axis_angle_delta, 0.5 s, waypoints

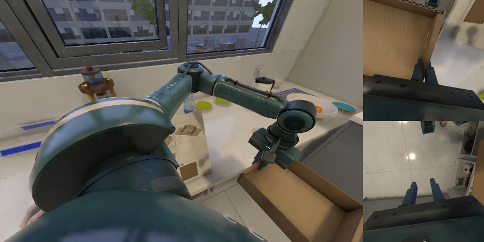R 379 -228 206, 1 0 -100, 0 100 0, 34. L 409 135 185, 1 1 -100, -2 100 1, 9. Base. Head 60 40. Camera 72 73 562, 38 66 -64, 87 -50 0

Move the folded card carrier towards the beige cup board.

right position: 0.0 0.0 0.0
left position: 3.4 15.0 -1.9; rotation: -0.01 0.00 1.00 33.4; gripper: 0.0
base: 0.0 0.0 0.0
